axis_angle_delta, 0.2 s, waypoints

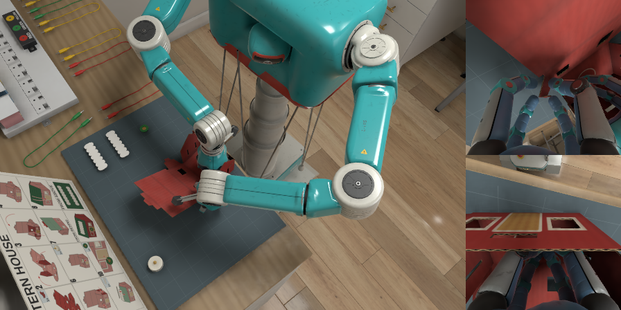R 384 100 22, 3 1 -100, 65 76 3, 0, tips 0 -3 123, 6 0 123, 0 4 123, -6 0 123. L 447 164 50, -18 -25 -95, 28 -94 19, 23, tips 0 19 123, 20 0 123, 0 -18 123, -19 0 123. Base. Camera 707 453 1017, -35 -31 -88, -71 70 4

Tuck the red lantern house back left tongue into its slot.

right position: -0.4 -0.1 -1.1; rotation: -0.51 0.85 0.13 0.7; thumb: 0.0 2.9 -2.5; index: -3.8 0.0 -3.9; middle: 0.0 -3.7 -3.9; ring: 3.9 0.0 -3.9
left position: 0.3 0.4 0.4; rotation: 0.01 0.91 -0.40 0.1; gripper: 2.5; thumb: 0.0 0.0 0.0; index: 0.0 0.0 0.0; middle: 0.0 -0.1 0.0; ring: 0.0 0.0 0.0
